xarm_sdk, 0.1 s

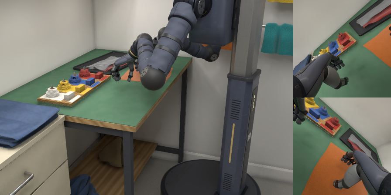R 413 2 42, 0 0 -100, 99 17 0, 69, tips 15 4 125, 21 87 125, 4 89 125, -12 86 122, -27 87 109. L 397 217 60, 3 0 -100, -98 -20 -3, 36, tips 15 -21 124, 21 -72 125, 4 -72 125, -13 -73 122, -28 -75 109. Base. Camera -512 1481 596, 49 -79 -38, -85 -53 0
right.set_servo_cartesian([412.9, 2.4, 41.9, 179.9, 0.2, 99.9])
right.set_gripper_position(612)
right.move_thumb(15.4, 4.0, 124.6)
right.move_index(21.1, 87.0, 124.9)
right.move_middle(4.1, 89.3, 125.2)
right.move_ring(-12.4, 86.2, 121.7)
right.move_little(-27.4, 87.4, 109.2)
left.set_servo_cartesian([397.1, 216.7, 59.5, -178.1, -0.1, -78.2])
left.set_gripper_position(317)
left.move_thumb(14.6, -21.5, 124.1)
left.move_index(21.1, -72.4, 125.4)
left.move_middle(3.6, -72.1, 125.3)
left.move_ring(-12.5, -72.7, 122.0)
left.move_little(-28.0, -74.9, 108.9)
base.move(0.0, 0.0, 0.0)

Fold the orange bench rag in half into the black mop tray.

right.set_servo_cartesian([423.6, -28.8, 43.9, 179.9, 0.2, 100.2])
right.set_gripper_position(516)
right.move_thumb(15.4, 9.8, 124.5)
right.move_index(21.1, 81.3, 125.0)
right.move_middle(4.1, 84.3, 125.1)
right.move_ring(-12.5, 81.8, 121.7)
right.move_little(-27.5, 83.9, 109.0)
left.set_servo_cartesian([396.0, 185.2, 56.5, -178.5, 0.2, -77.8])
left.set_gripper_position(315)
left.move_thumb(14.8, -22.1, 124.2)
left.move_index(21.1, -72.4, 125.3)
left.move_middle(3.6, -72.2, 125.3)
left.move_little(-27.9, -75.0, 108.9)
